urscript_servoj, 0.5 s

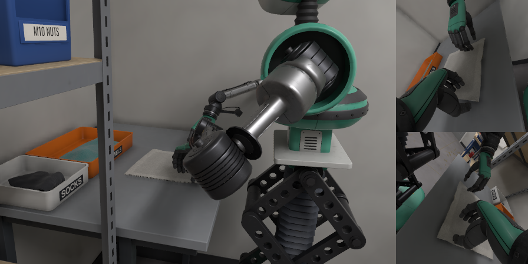R joints 0 76 -26 126 88 -43 -57, 326 -198 37, 15 1 -99, 12 99 3, 45, tips 15 17 124, 21 77 125, 4 76 126, -13 76 122, -28 77 109. L joints 46 49 -83 130 21 -52 34, 322 1 32, 12 -3 -99, -57 82 -10, 45, tips 15 -17 125, 21 -77 125, 4 -76 125, -12 -74 122, -28 -77 109. Torso joints 307. Base. Camera 106 942 470, 20 -94 -29, -97 -22 5
servoj([-0.0019, 1.3255, -0.4522, 2.2022, 1.5278, -0.7535, -1.0023]) # right
rq_move(136) # right
set_thumb([0.015, 0.017, 0.124]) # right
set_index([0.021, 0.077, 0.125]) # right
set_middle([0.004, 0.076, 0.126]) # right
set_ring([-0.013, 0.076, 0.122]) # right
set_little([-0.028, 0.077, 0.109]) # right
servoj([0.8057, 0.8471, -1.4539, 2.2692, 0.3701, -0.9071, 0.5901]) # left
rq_move(136) # left
set_thumb([0.015, -0.017, 0.125]) # left
set_index([0.021, -0.077, 0.125]) # left
set_middle([0.004, -0.076, 0.125]) # left
set_ring([-0.012, -0.074, 0.122]) # left
set_little([-0.028, -0.077, 0.109]) # left
set_torso([0.307])
set_base([0.000, 0.000, 0.0000])

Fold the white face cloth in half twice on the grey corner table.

servoj([-0.0207, 1.3525, -0.4404, 2.1955, 1.5648, -0.7345, -1.0341]) # right
set_middle([0.004, 0.077, 0.126]) # right
set_ring([-0.013, 0.077, 0.121]) # right
set_little([-0.027, 0.079, 0.109]) # right
servoj([0.7934, 0.8748, -1.4558, 2.2896, 0.3568, -0.8975, 0.5934]) # left
set_thumb([0.015, -0.017, 0.124]) # left
set_index([0.021, -0.076, 0.125]) # left
set_middle([0.004, -0.077, 0.125]) # left
set_ring([-0.012, -0.077, 0.121]) # left
set_little([-0.028, -0.079, 0.109]) # left
set_base([0.000, 0.000, 0.0002])
